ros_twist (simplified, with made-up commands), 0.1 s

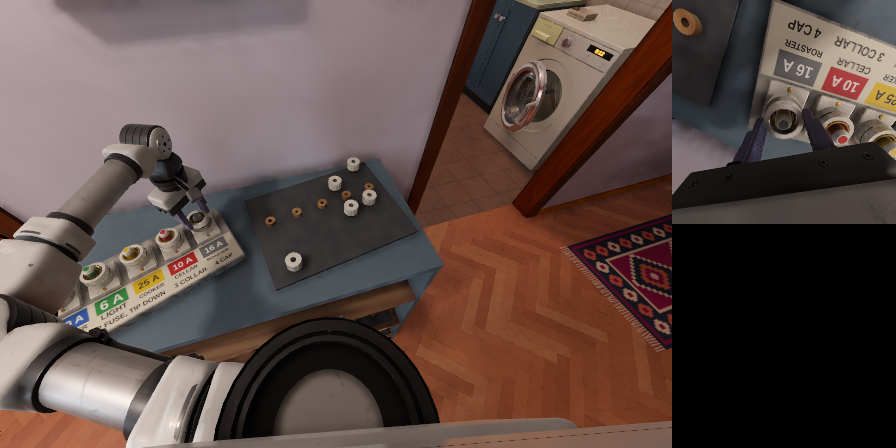R 688 325 882, -1 0 -100, -89 45 1, 50. Base. Camera 244 -5 1420, 60 -4 -80, -6 -100 0

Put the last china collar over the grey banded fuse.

twist: {linear: {x: 0.000, y: 0.002, z: -0.042}, angular: {x: 0.00, y: 0.00, z: 0.00}}
gripper: {position: 0.042}
cmd_vel: {linear: {x: 0.000, y: 0.000}, angular: {z: 0.00}}
